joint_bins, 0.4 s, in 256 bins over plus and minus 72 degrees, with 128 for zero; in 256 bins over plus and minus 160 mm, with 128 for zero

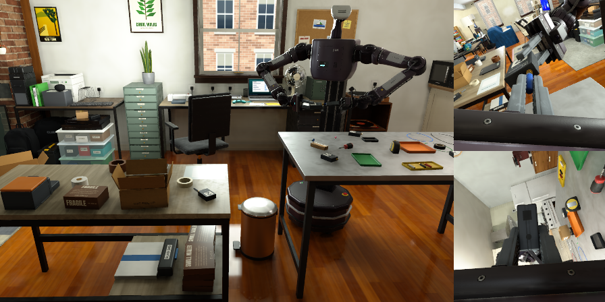R joints 46 54 -87 104 1 34 151, 428 10 306, 12 99 -4, -22 -1 -98, 24. L joints 51 79 -110 124 26 23 -158, 379 98 315, 46 -89 -9, -81 -37 -44, 8. Torso joints 857. Base. Camera 2336 673 710, -78 -53 -34, -57 82 1

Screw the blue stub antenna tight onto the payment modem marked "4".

128 128 128 128 128 128 128 0 128 128 128 128 128 128 128 70 128 128 128 128
